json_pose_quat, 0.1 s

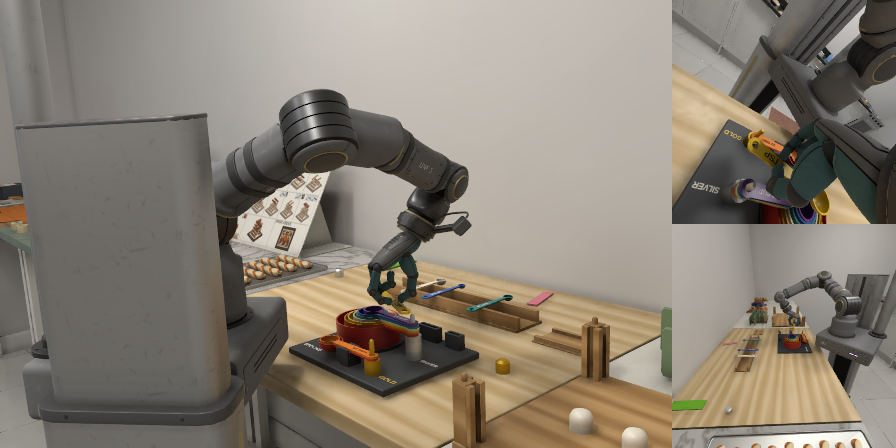R 156 -278 107, -2 -3 -100, -43 90 -1, 5, tips 15 25 91, 16 48 92, 6 38 53. Base. Camera -895 -378 444, 97 17 -19, 16 -99 -6
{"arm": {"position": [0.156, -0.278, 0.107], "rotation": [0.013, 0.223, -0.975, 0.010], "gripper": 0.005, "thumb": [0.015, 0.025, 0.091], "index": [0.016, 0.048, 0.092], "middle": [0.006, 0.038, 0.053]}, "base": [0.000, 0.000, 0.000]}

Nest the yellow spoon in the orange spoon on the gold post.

{"arm": {"position": [0.132, -0.237, 0.095], "rotation": [0.013, 0.348, -0.937, 0.008], "gripper": 0.000, "thumb": [0.015, 0.031, 0.089], "index": [0.016, 0.043, 0.090]}}
